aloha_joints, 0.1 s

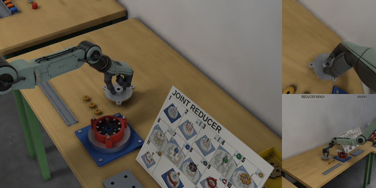R joints -39 24 59 -8 -47 14, 591 416 876, -1 -1 -100, 87 49 -1, 16, tips 20 32 149, 20 81 150, 8 53 76, -14 51 68. Torso joints 825. Base. Camera 616 -888 1975, 4 75 -66, 100 -5 0
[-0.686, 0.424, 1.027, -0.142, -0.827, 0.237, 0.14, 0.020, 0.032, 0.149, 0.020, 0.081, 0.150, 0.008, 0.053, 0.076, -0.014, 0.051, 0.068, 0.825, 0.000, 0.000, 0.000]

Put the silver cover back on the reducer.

[-0.686, 0.420, 1.053, -0.139, -0.847, 0.233, 0.01, 0.022, 0.051, 0.144, 0.023, 0.062, 0.145, 0.008, 0.054, 0.075, -0.014, 0.052, 0.067, 0.825, 0.000, 0.000, 0.000]
